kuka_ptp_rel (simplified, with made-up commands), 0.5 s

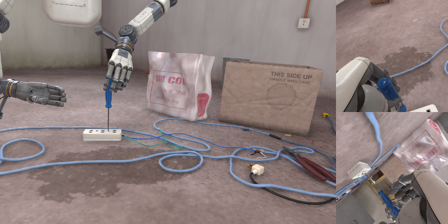R joints 26 20 -79 31 -5 66 -73, 391 -25 122, 74 67 3, -64 72 -28, 50, tips 15 14 124, 21 79 125, 4 79 125, -12 80 122, -27 82 109. L joints 67 53 -119 102 -8 -32 125, 437 157 188, 8 -31 -95, -100 -3 -8, 10, tips 15 -34 123, 22 -58 126, 3 -60 124, -13 -52 122, -28 -55 109. Torso joints 15. Camera 1246 157 329, -93 25 -26, 24 97 7

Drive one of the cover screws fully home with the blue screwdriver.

R: PTP_REL {A1 0.01, A2 -0.09, A3 0.01, A4 -0.19, A5 0.00, A6 0.10, A7 -0.02}
R: GRIP(49.9)
L: PTP_REL {A1 1.28, A2 -8.75, A3 4.47, A4 -32.68, A5 -11.90, A6 62.55, A7 -21.86}
L: GRIP(0.5)
